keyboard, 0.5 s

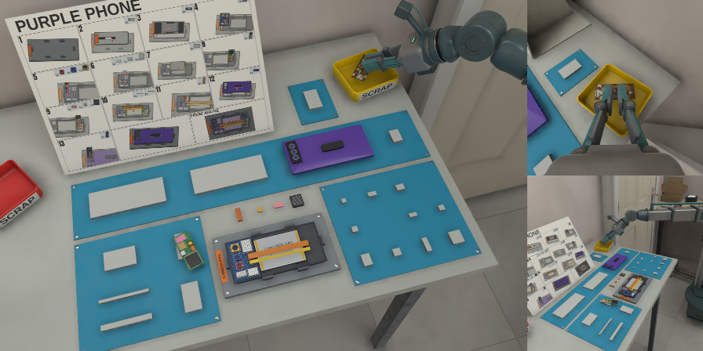R 198 761 746, -70 62 36, 46 0 89, 8. Base. Camera 813, -3 85 53, 100 4 0

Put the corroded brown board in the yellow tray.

> f18 x8
